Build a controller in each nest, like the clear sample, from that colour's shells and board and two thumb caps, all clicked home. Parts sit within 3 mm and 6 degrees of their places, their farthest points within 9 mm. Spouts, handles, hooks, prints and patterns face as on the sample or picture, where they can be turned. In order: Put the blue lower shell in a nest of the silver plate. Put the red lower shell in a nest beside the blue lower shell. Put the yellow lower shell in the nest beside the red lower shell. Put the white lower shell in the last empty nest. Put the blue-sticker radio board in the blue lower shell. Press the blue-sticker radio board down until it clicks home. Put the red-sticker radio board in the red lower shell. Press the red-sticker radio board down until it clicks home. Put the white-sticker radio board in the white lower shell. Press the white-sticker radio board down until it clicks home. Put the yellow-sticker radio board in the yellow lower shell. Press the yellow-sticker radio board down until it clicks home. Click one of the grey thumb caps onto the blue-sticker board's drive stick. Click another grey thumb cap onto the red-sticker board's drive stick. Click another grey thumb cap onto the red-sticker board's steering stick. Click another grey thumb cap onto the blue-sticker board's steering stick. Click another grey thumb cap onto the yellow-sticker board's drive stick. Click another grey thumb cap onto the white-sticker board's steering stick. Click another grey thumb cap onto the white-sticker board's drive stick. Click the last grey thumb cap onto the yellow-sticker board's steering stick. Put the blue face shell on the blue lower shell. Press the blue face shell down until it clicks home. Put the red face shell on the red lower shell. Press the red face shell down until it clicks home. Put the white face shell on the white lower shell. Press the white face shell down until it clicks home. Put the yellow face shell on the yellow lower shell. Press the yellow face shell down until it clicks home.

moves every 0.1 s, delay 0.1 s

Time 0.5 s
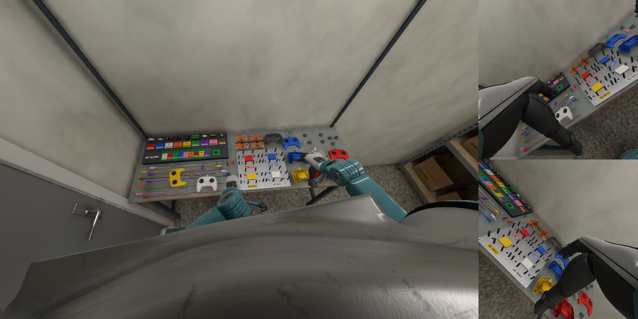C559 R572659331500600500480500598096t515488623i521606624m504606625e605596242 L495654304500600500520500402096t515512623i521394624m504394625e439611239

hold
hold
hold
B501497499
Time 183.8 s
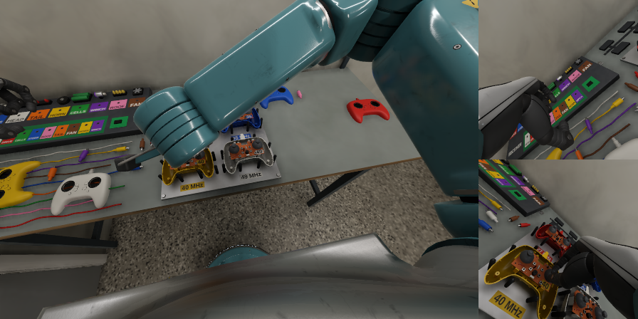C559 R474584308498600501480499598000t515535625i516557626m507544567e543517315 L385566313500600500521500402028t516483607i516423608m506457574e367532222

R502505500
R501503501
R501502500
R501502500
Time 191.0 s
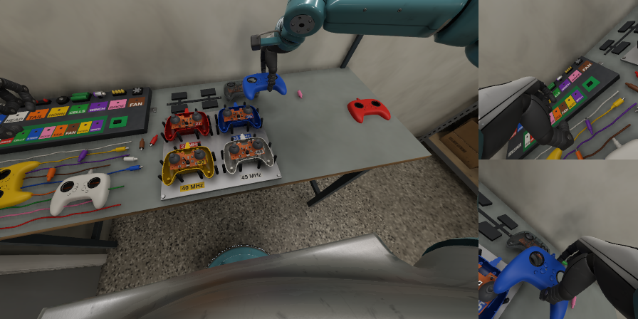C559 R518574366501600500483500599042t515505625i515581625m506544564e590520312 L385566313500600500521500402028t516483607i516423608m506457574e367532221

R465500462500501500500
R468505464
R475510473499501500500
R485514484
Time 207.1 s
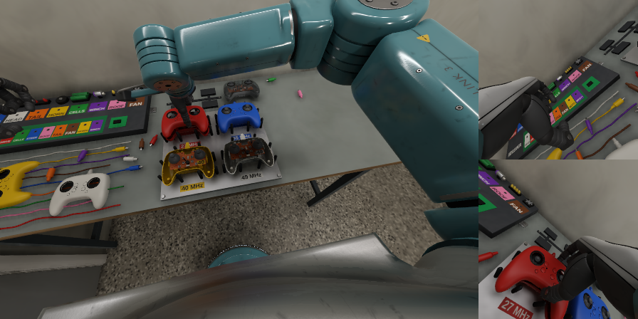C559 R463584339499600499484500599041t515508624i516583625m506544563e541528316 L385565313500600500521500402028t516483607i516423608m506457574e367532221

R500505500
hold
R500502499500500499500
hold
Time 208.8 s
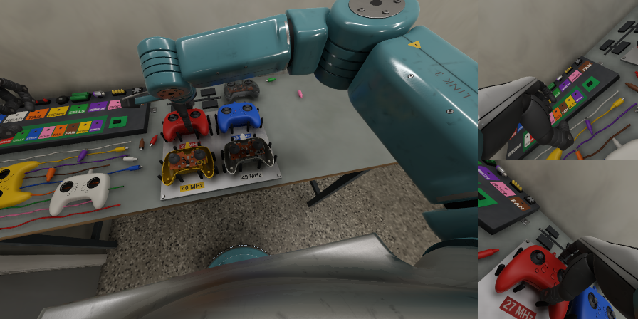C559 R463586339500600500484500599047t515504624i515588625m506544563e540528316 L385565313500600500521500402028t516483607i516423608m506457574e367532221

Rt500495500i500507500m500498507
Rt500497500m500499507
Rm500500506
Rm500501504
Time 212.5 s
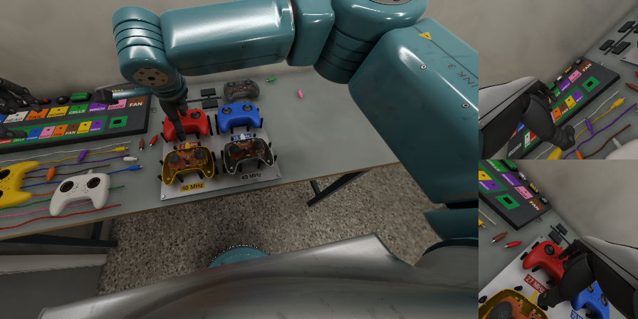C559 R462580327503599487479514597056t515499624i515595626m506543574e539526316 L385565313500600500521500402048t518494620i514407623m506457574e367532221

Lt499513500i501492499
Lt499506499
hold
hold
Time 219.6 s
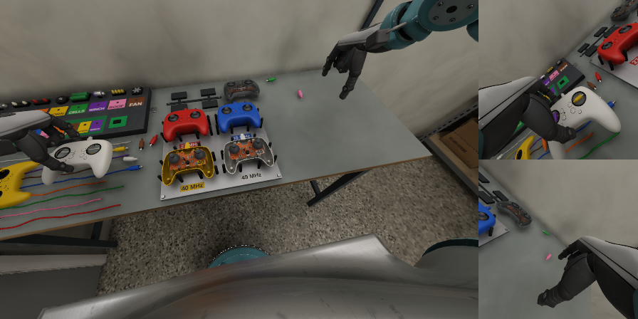C559 R561565350500600500479500598056t515499624i515595626m506543574e625529283 L411575301500600501523501403040t516492624i515417625m506456563e367533224

L528499512
L529500510
L530499507
L531499506
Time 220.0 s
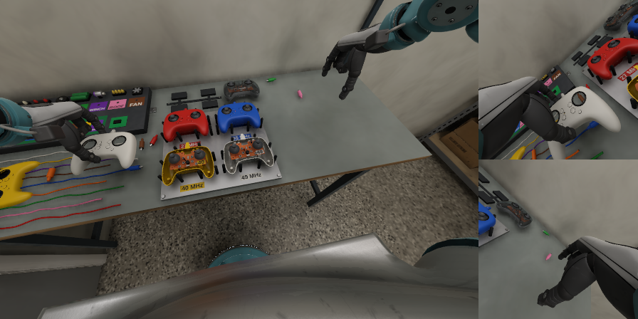C559 R561565350500600500479500598056t515499624i515595626m506543574e625529283 L421574306500600501523501403041t516492624i515417625m506455563e369532236

L531499506e512492534
L530499504e515492533
L530499501
L530499500
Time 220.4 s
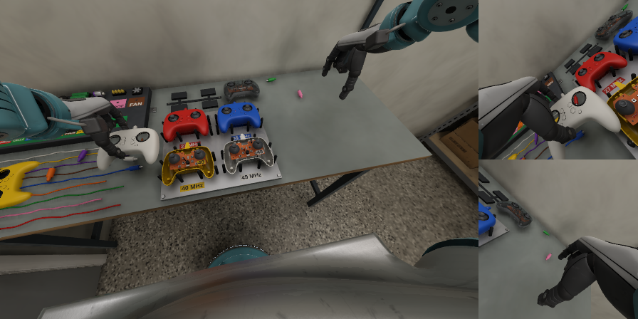C559 R561565350500600500479500598056t515499624i515595626m506543574e625529283 L436574308500600501523501403041t516492624i515417625m506455563e376529254

L532499500
L541499498
L550498495499499499500e540491546
L553498495e547489545
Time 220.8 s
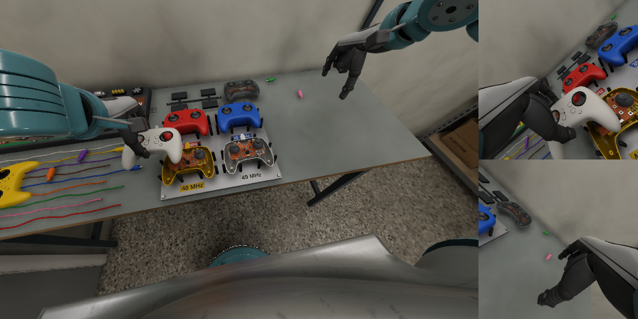C559 R561565350500600500479500598056t515499624i515595626m506543574e625529283 L452573308500600501523501403041t516492624i515417625m506455563e388527271

L553498497500500500500e550484539
L552498501e553480532
L552498505500500500500e554483527
L553499508e554482521
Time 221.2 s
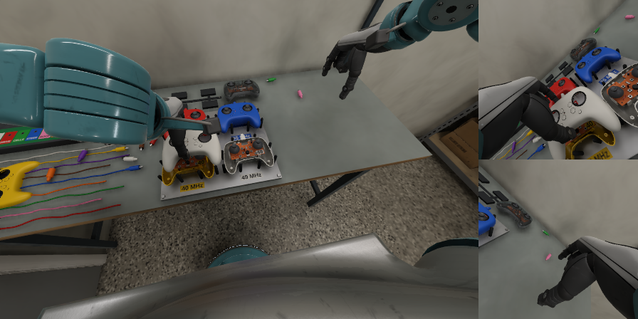C559 R561565350500600500479500598056t515499624i515595626m506543574e625529283 L472573307500600501524500403041t516492624i515417625m506455563e404521283

L552500509e554484515
L549502509
L543508509
L529514507
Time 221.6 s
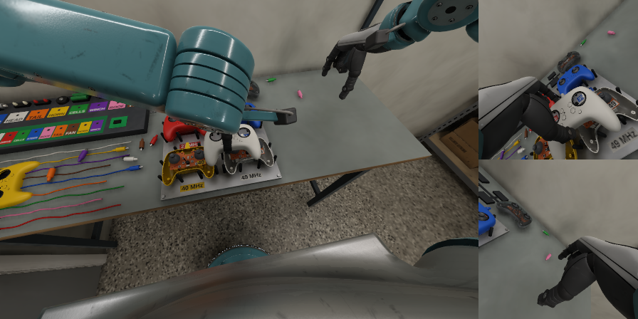C559 R561565350500600500479500598056t515499624i515595626m506543574e625529284 L496574312500600500524500403041t516492624i515417625m506455563e431517292

L515515503
L505509501
L501503500
hold
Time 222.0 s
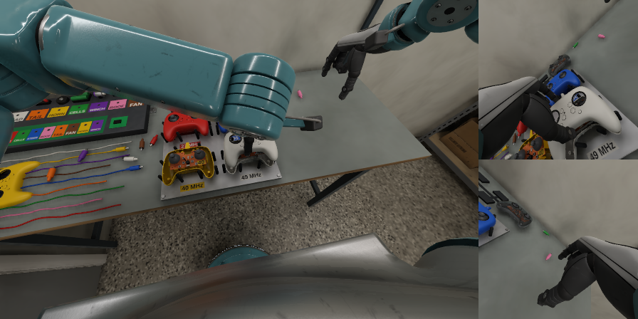C559 R561565350500600500479500598056t515499624i515595626m506543574e625529283 L502578313500600500524500403041t516492624i515417625m506455563e436520293

hold
L498504499500498500500
L497510499500497500500
L497515499500497500500
L498517500
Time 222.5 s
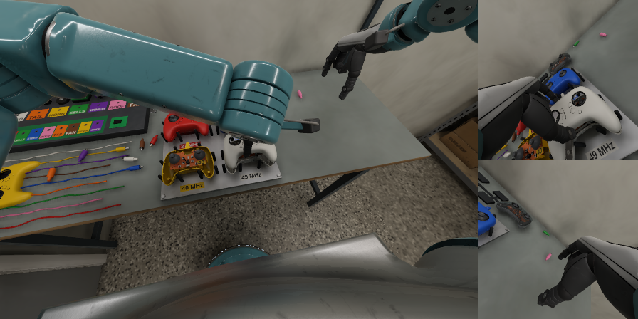C559 R561565350500600500479500598056t515499624i515595626m506543574e625529283 L501581313500600500527500404041t516492624i515417625m506455563e436522294

L499514500
L500510500e501502501
L500505500
L500502500
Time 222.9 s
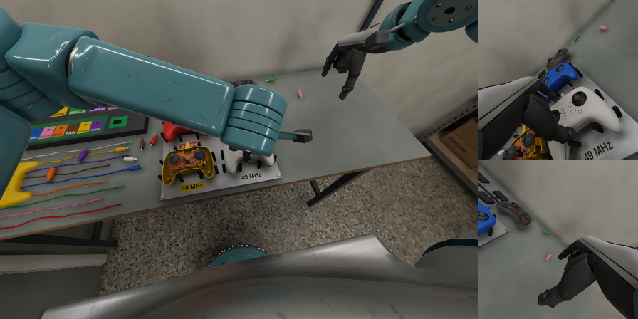C559 R561565350500600500479500598056t515499624i515595626m506543574e625529283 L501586313500600501527500404041t516492624i515417625m506455563e436523294

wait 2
L500500500
hold
Lt500481498
hold
Lt500488500i501511500
L500501500t500498500i500502500
L500502500t500501500i500499500
Lt500501500i500499500
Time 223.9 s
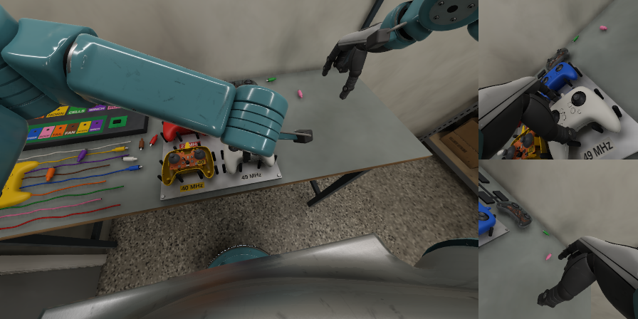C559 R561565350500600500479500598056t515499624i515595626m506543574e625529283 L501586313500600500528500404042t515493624i515416625m506455563e436523294

Lt500502500i500498500
Lt500502500i500498500
Lt500507500i500491500m500501503
Lt500508500i500491500m500501507
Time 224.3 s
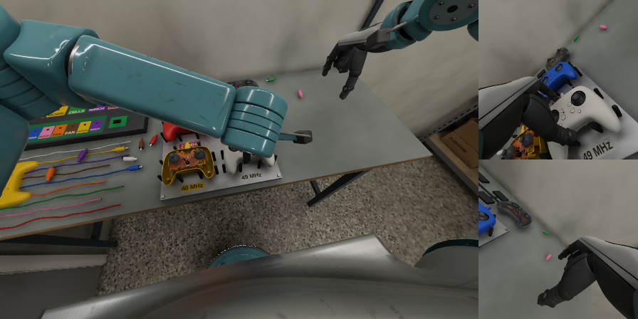C559 R561565350500600500479500598056t515499624i515595626m506543574e625529283 L501586313500600500528500404046t515496624i515413625m506455563e436523294

Lt500505500m500502507
Lt500501500m500500506
Lm500500505
Lm500499504
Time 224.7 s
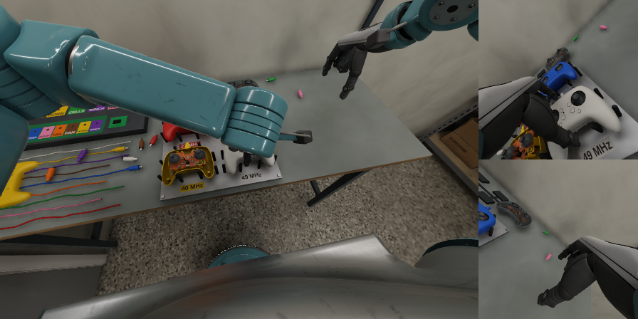C559 R561565350500600500479500598056t515499624i515595626m506543574e625529283 L501586313500600500527500404055t515502624i515405625m506457572e436523294

L500498500
L500495500
L499491500
L500486500499500500500
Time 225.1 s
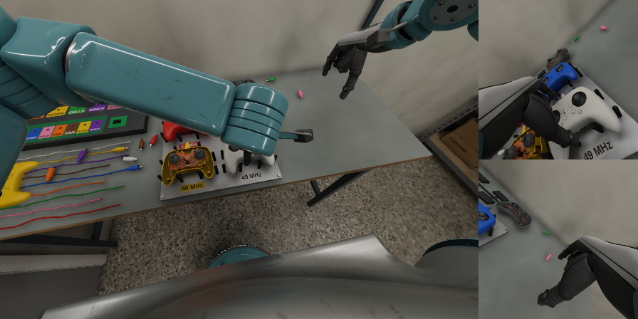C559 R561565350500600500479500598056t515499624i515595626m506543574e625529283 L501584312500600500528500404056t515501624i515405625m506456574e436522294

L501482498498501499500
L504482493496502499500
L507486488495502499500
L510492484494502499500
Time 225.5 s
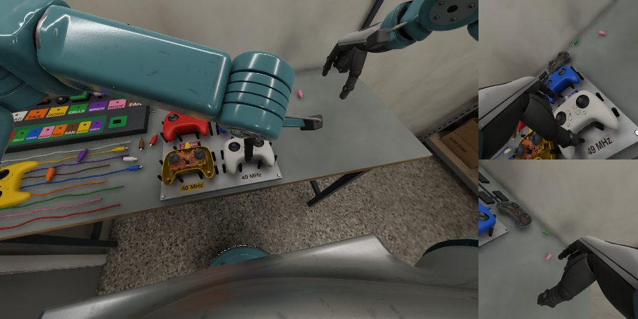C559 R562565350500600500479500598056t515499624i515595626m506543574e625529283 L503577310502600495525495403056t515501624i515405625m506456574e436520293

L510499482494502499500
L509505484494502499500
L507509488496502499500
L504509494498501499500
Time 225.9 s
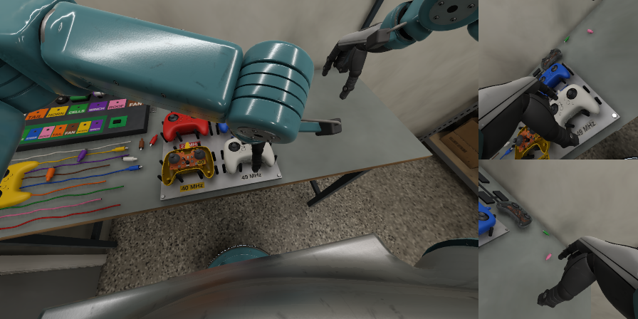C559 R562565350500600500479500598056t515499624i515595626m506543574e625529283 L506578303503599488523488403056t515501624i515405625m506456574e438521293

L501509498
L500510500499500500500e502501500
L500510500e502501500
L499513499
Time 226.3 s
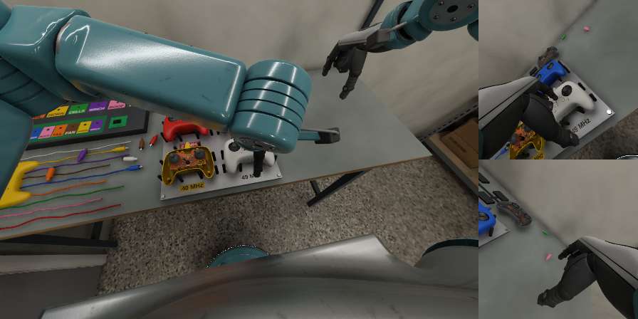C559 R561565350500600500479500598056t515499624i515595626m506543574e625529283 L507581303503599488522487403055t515501624i514405625m506456574e439522294

L499515499i501500500
L499515500i502500501
L499512500
L499508499
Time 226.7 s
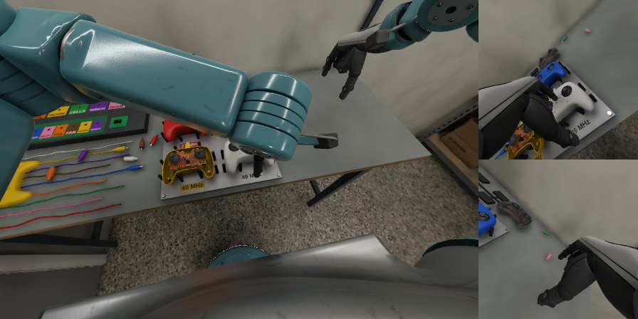C559 R561565350500600500479500598056t515499624i515595626m506543574e625529284 L507581303503600491522491403055t515501624i514406625m506456574e439522294

L499504499i503498500
L499499500
L499496500
L500496500i501499500
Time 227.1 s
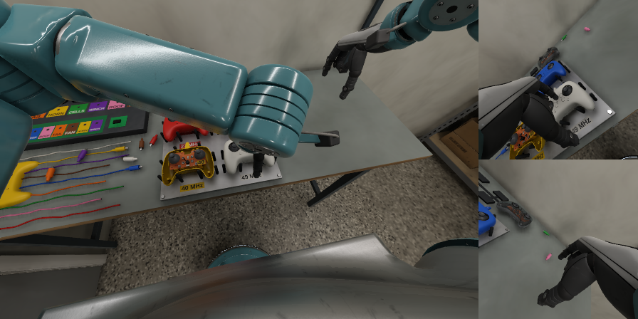C559 R561565350500600500479500598056t515499624i515595626m506543574e625529283 L507580302503599487522487403056t515501624i517405626m506456574e439521294

Li499500500
hold
hold
L500492500
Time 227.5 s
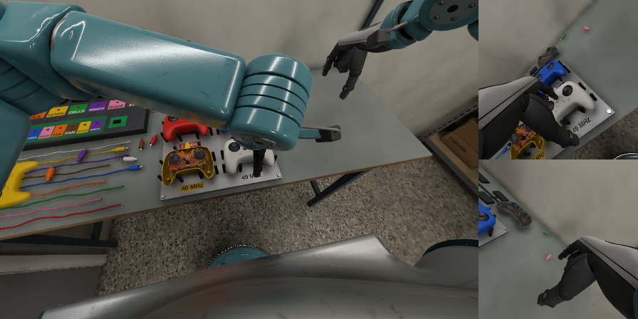C559 R561565350500600500479500598056t515499624i515595626m506543574e625529283 L507580302503599486522486404056t515501624i516405625m506456574e439521294

L498484500500501500500
L488481500501503500500
L476483499501505500500
L462489498500507500500
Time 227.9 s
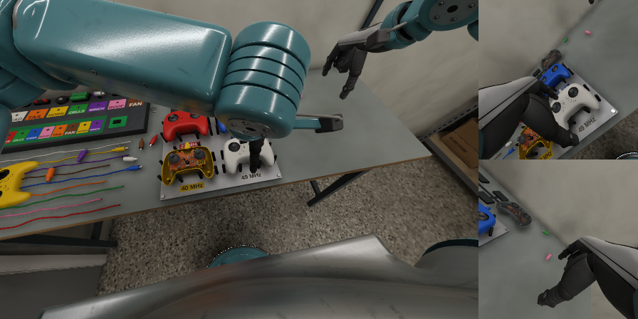C559 R561565350500600500479500598056t515499624i515595626m506543574e625529283 L502573302503599487518487403056t515501624i516405625m506456574e432518292

L452495497500509501500
L448500497501511501500e439501481
L447501498501512500500
L447502500501512500500
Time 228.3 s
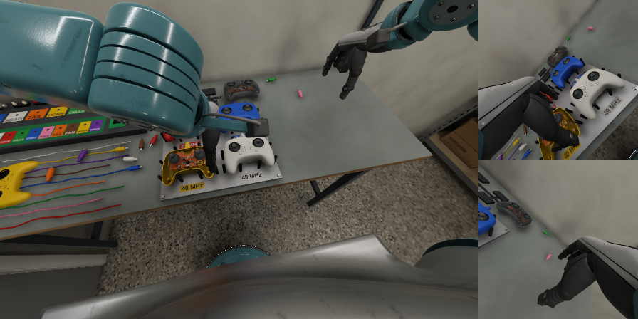C559 R561565350500600500479500598056t515499624i515595626m506543574e625529283 L480572301501599488503488401056t515501624i516405625m506456574e407519284

L447502501501513500500
L447502502501514500500
L447502502501514501500
L446502501501514501500
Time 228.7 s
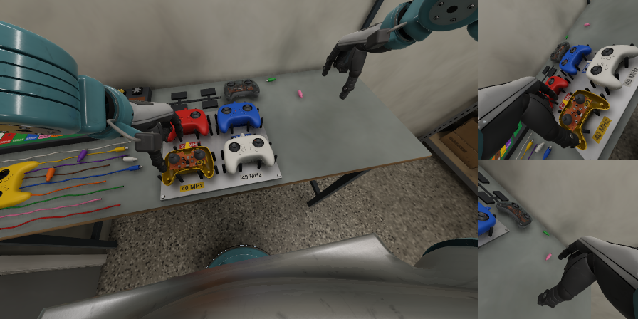C559 R562565350500600500479500598056t515499624i515595626m506543574e625529283 L458572301499600490483490402056t515501624i516405625m506456574e383526264

L446502498501515500500
L446502494501515500500
L446502492502515500500
L447502492502516500500
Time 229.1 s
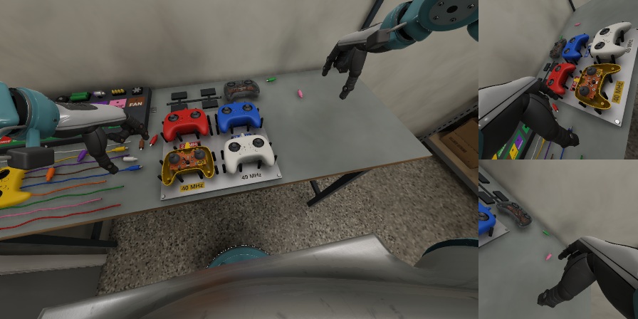C559 R561565350500600500479500598056t515499624i515595626m506543574e625529283 L435573299497600493462492408056t515501624i516405625m506456574e369532236

L447502493501516500500
L447502495501516500500
L446502496501516500500
L446502496501516500500
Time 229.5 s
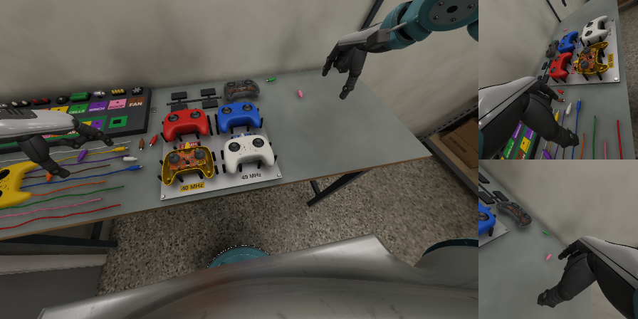C559 R561565350500600500479500598056t515499624i515595626m506543574e625529283 L412574296497600495442495419056t515501624i516405625m506456574e367534216

L447502496501516500500
L447502497501515499500
L447502497501515499500
L447502498501515500500
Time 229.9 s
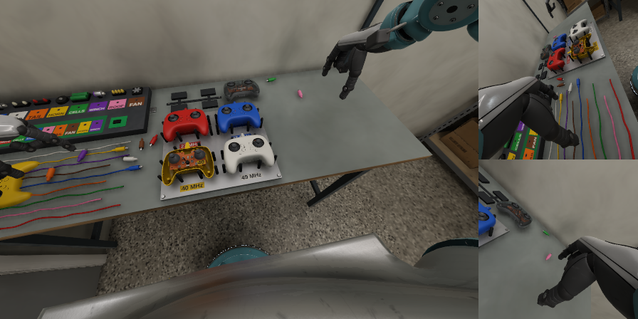C559 R561565350500600500479500598056t515499624i515595626m506543574e625529283 L389575294499600498425497433056t515501624i516405625m506456574e368535212

L447502498501514500500
L447502497501513500500
L447503497500513500500
L446505498500512500500e500497529
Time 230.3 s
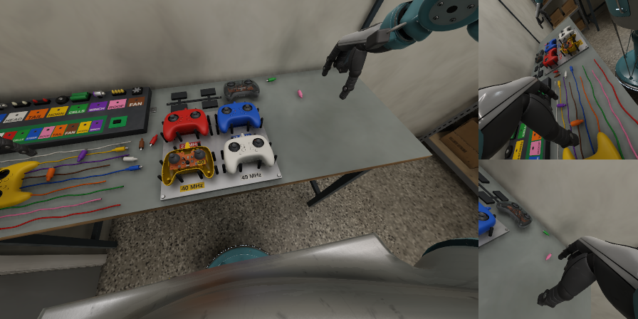C559 R561565350500600500479500598056t515499624i515595626m506543574e625529283 L367576293500600499414500449056t515501624i516405625m506456574e367535218

L448508498500511501500
L456514498500510501500
L467523499500508501500
L481525500500505501500
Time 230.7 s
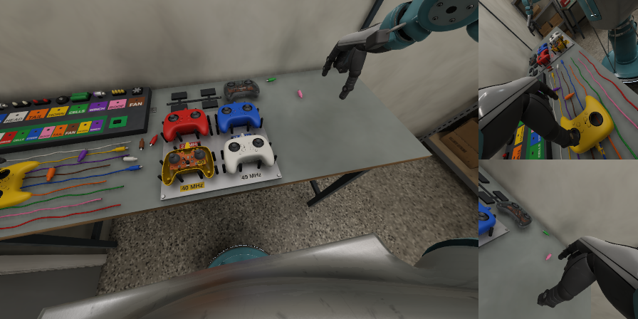C559 R561565350500600500479500598056t515499624i515595626m506543574e625529283 L350580292501600500408501461056t515501624i516405625m506456574e368535229

L493521500
L498512500499501501500
hold
hold
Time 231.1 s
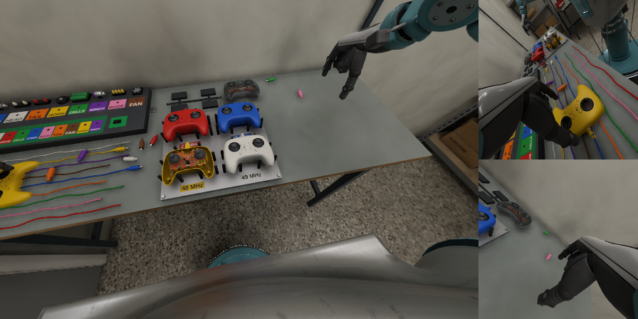C559 R561565350500600500479500598056t515499624i515595626m506543574e625529283 L346587292501600500407501464056t515501624i516405625m506456574e369537236

hold
L500505499
L500512499500501500500
L500518499
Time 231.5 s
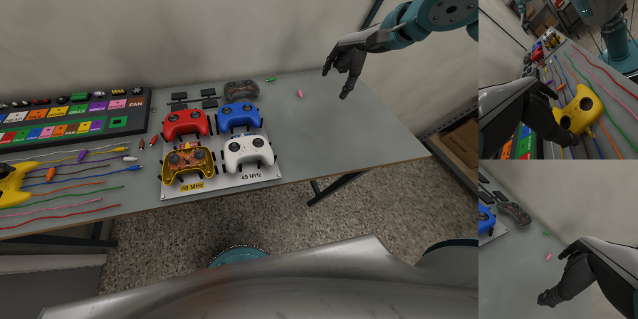C559 R561565350500600500479500598056t515499624i515595626m506543574e625529283 L346590291500600500406500465056t515501624i516405625m506456574e369538236

L500520500501501500500
L500516500
L500511500
L500506500
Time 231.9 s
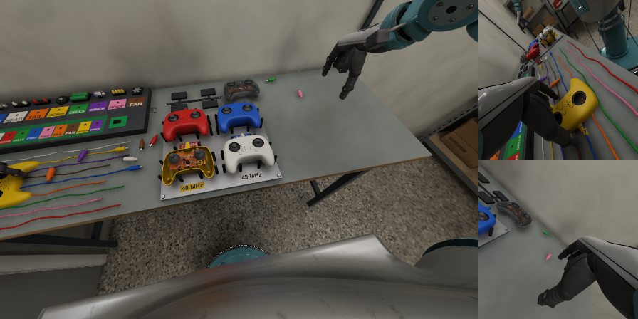C559 R561565350500600500479500598056t515499624i515595626m506543574e625529283 L346596291500600501406501466056t515501624i516405625m506456574e369540236

L500502500
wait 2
Lt500495500i500505500
hold
Li500505500
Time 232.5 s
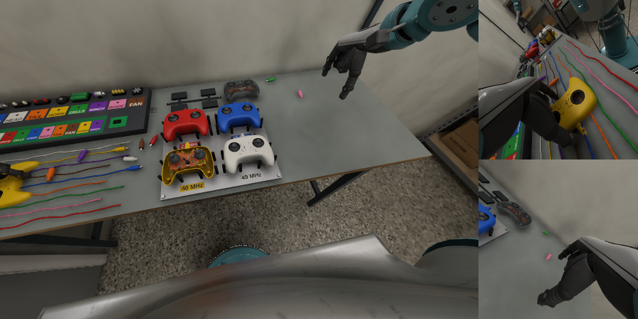C559 R561565350500600500479500598056t515499624i515595626m506543574e625529283 L346597291500600501406501466052t515499625i516407626m506456574e369541236

Lt500496500i500505500
Lt500496500i500505500
Lt500496500i500505500
Lt500496500i500505500
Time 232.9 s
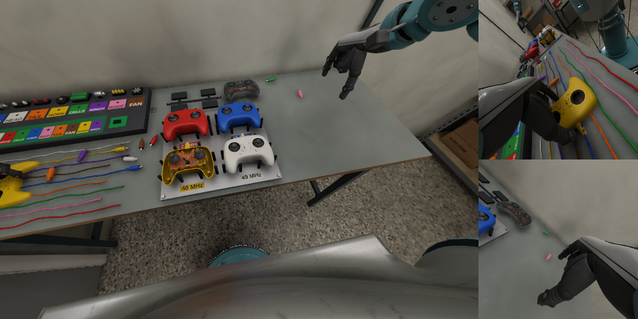C559 R561565350500600500479500598056t515499624i515595626m506543574e625529283 L346597291500600501406501466044t515494624i516413625m506456574e369541236

Lt500501500i499500500
Lt500493500i500506500m500500499
Lt501486499i501513499m500500497
Lt501480499i502519499
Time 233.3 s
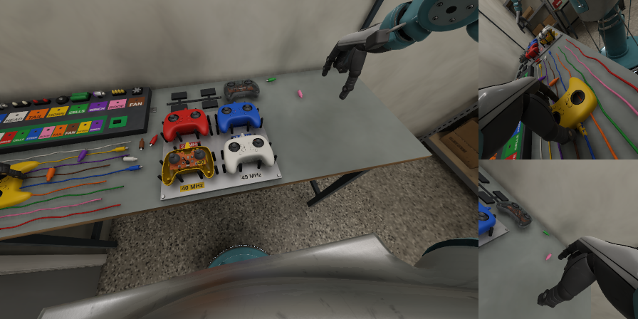C559 R561565350500600500479500598056t515499624i515595626m506543574e625529283 L346597291500600501406501466041t515492624i515416625m506456573e369541236

Lm500500497
L500496500t500480498i501520498m500500497
L500489500m500500497
L500478500t501480498m500500497
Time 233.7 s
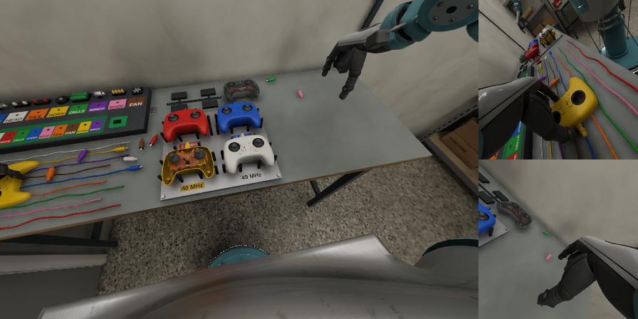C559 R561565350500600500479500598056t515499624i515595626m506543574e625529283 L346595291500600501406500466040t515491624i515416626m506456569e369540236

L500466500
L505461500500502500500m500500497
L515463501500507500500e499487494
L529472503499512500500m500500497e499490493
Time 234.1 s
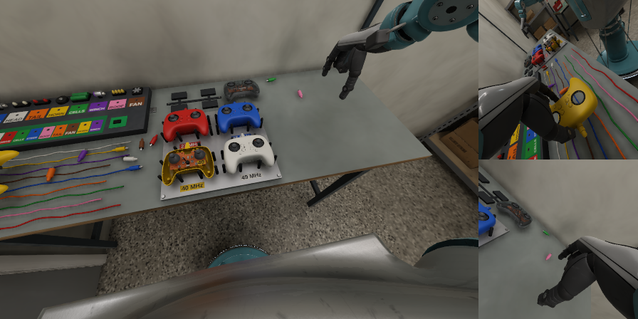C559 R561565350500600500479500598056t515499624i515595626m506543574e625529283 L349580292500600501405500470040t515491624i515416626m506456566e369535234

L542482505499515500500e498495493
L549491505500517500500e498497493
L551496506500519499500m500499498
L550498506500519499500
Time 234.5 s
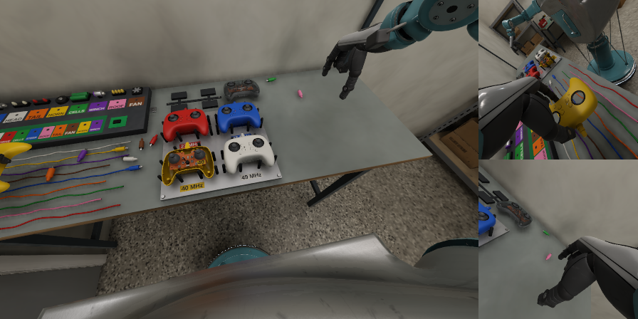C559 R561565350500600500479500598056t515499624i515595626m506543574e625529283 L368574294499600500400500494040t515491624i515416626m506456563e368533232

L548499506500519499500
L546499505500519499500
L544499504500519499500
L542499505500519499500
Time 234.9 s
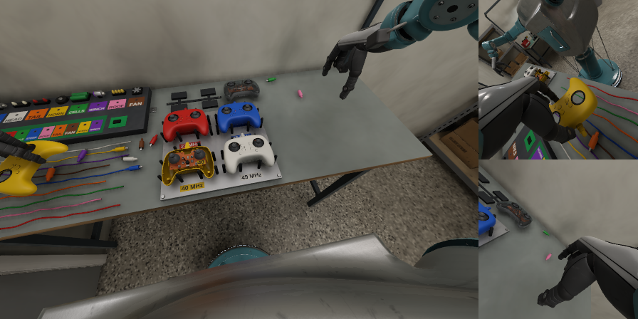C559 R561565350500600500479500598056t515499624i515595626m506543574e625529283 L388574296500600500402500522041t515491624i515416626m506455562e369534236

L541499505500519499500e506497521
L541499505500519500500
L541499504500519500500
L541500504500519499500
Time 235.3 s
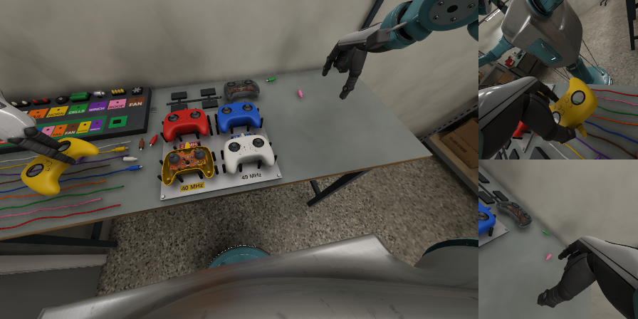C559 R561565350500600500479500598056t515499624i515595626m506543574e625529283 L403573298500600500411499546041t515491624i515416626m506455562e371533243

L541499505500519499500
L541499505500519500500e515496529
L542499504500519500500
L542498504500519500500
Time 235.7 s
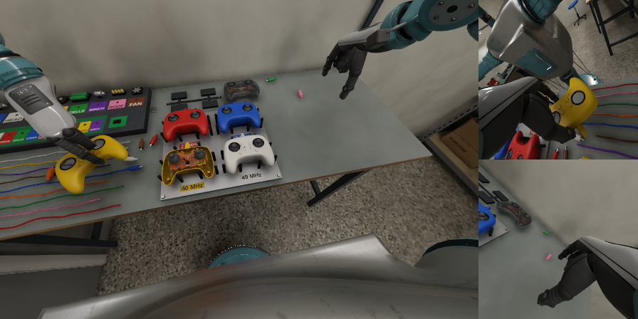C559 R561565350500600500479500598056t515499624i515595626m506543574e625529283 L423573301500600500430500571041t515491624i515416626m506455562e378532259

L543499505500519499500
L545499505500519499500e528497534
L546499505500519500500e532496534
L548499506500518500500e537497534
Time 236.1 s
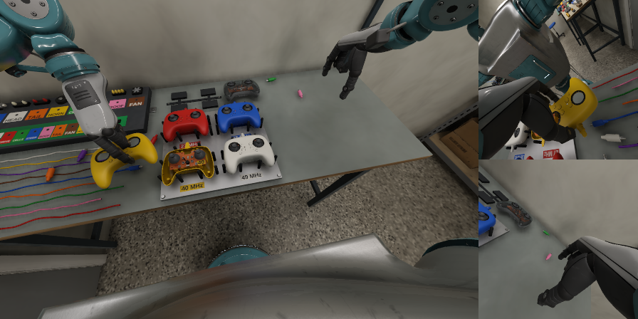C559 R562565350500600500479500598056t515499624i515595626m506543574e625529283 L443573303500600500453500588041t515491624i515416626m506455562e390531273

L551499506500518499500e542498533
L551502505500517499500e544499530
L548506505500516500500e544501526
L537511504500512500500
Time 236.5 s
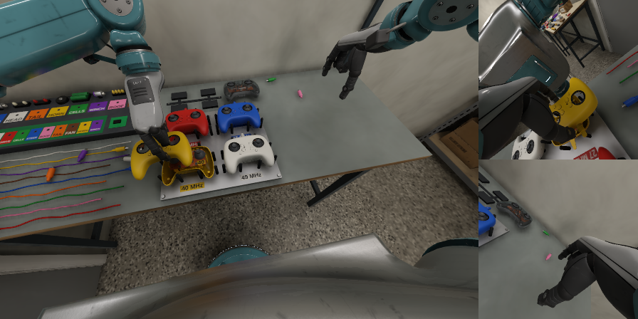C559 R561565350500600500479500598056t515499624i515595626m506543574e625529283 L461573305500600499474501597041t515491624i515416626m506455562e404531284

L522515502501507500500
L509513501501503499500
hold
L500501500
